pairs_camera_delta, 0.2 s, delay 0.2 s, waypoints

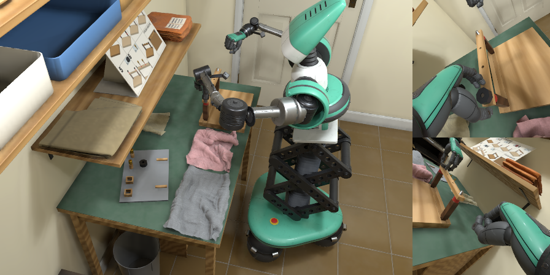R 126 -461 2170, -40 85 34, -68 -2 -74, 0, tips 35 65 102, 20 42 64, 5 40 64, -10 38 59, -22 37 55. L -2 -199 1866, 0 74 67, 0 67 -74, 50, tips 15 -14 125, 24 -79 126, 7 -79 125, -10 -40 66, -22 -39 59. Base. Camera 1286, 0 -74 -67

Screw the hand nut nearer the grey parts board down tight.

R: position x=+0 y=+0 z=+0 rotation rx=+0.1 ry=+0.2 rz=+0.7 thumb thumb_x=+0 thumb_y=+0 thumb_z=+1 index index_x=+0 index_y=+0 index_z=+0 middle middle_x=+0 middle_y=+0 middle_z=+1 ring ring_x=+0 ring_y=-1 ring_z=+0 little little_x=+0 little_y=-1 little_z=+1 | L: position x=+0 y=+0 z=+0 rotation rx=+0.5 ry=-25.3 rz=-23.0 grip=+1 thumb thumb_x=+0 thumb_y=+0 thumb_z=+0 index index_x=+0 index_y=+0 index_z=+0 middle middle_x=+0 middle_y=-1 middle_z=+1 ring ring_x=+0 ring_y=-1 ring_z=-1 little little_x=+0 little_y=+0 little_z=+0 | base forward=+1 left=+0 turn_left=+0.0
